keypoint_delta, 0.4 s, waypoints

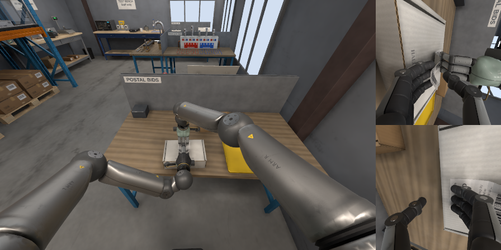R -27 636 595, -1 94 33, 3 33 -94, 50, tips 0 -34 145, 23 34 147, 0 34 146, -23 33 147. L -23 625 471, -3 41 91, 0 -91 41, 22, tips 0 18 145, 23 -17 147, 0 -22 148, -23 -17 147. Base. Camera 744, 0 67 75, 100 0 0

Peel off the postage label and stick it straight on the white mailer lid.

R501507498500498505500502497t500500500i500504501m500504501r500505501 L495491460500515496501513491t500502500i500498500m500502498r500500500 B500500500
